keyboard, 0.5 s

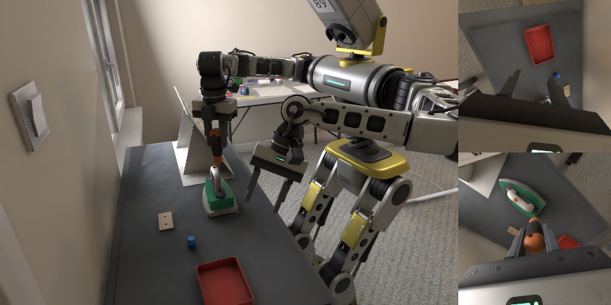R -48 330 762, 0 100 0, 91 0 -42, 33. L 57 383 548, -37 91 -18, -92 -32 24, 54. Base. Camera 574, -2 43 90, 100 4 0

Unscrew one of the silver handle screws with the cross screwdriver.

R> r7 e6 x32
